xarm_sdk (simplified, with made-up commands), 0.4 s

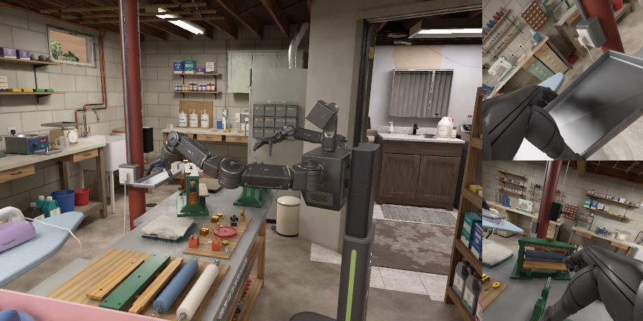R 502 -273 325, 13 52 -84, 95 18 26, 81, tips 13 -10 103, 18 89 104, 3 90 105, -11 90 102, -24 88 86. L 688 388 287, -1 0 -100, -96 -27 0, 81, tips 13 13 101, 18 -96 100, 4 -95 103, -11 -95 99, -23 -88 85. Base. Camera -313 1469 667, 47 -86 -20, -87 -48 2
right.set_servo_cartesian([502.4, -272.6, 324.8, 162.9, -28.0, 109.1])
right.set_gripper_position(850)
right.move_thumb(12.5, -10.4, 103.3)
right.move_index(17.7, 89.0, 104.3)
right.move_middle(3.3, 89.6, 105.3)
right.move_ring(-10.5, 89.9, 102.2)
right.move_little(-23.7, 87.9, 85.8)
left.set_servo_cartesian([688.0, 387.8, 286.9, 179.7, 0.1, -74.4])
left.set_gripper_position(850)
left.move_thumb(13.3, 13.4, 101.2)
left.move_index(17.7, -96.2, 99.7)
left.move_middle(3.5, -95.0, 102.5)
left.move_ring(-10.7, -95.0, 99.4)
left.move_little(-23.4, -88.4, 85.4)
base.move(0.0, 0.0, 0.0)

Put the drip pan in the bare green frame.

right.set_servo_cartesian([502.0, -273.4, 324.8, 162.8, -28.1, 109.1])
left.set_servo_cartesian([687.7, 387.1, 288.0, 179.8, 0.1, -74.4])
left.move_thumb(11.3, 1.4, 104.2)
left.move_index(17.6, -88.4, 102.5)
left.move_middle(3.1, -87.9, 104.4)
left.move_ring(-9.7, -88.0, 101.4)
left.move_little(-23.4, -88.6, 85.5)
base.move(8.7, -126.8, 0.2)
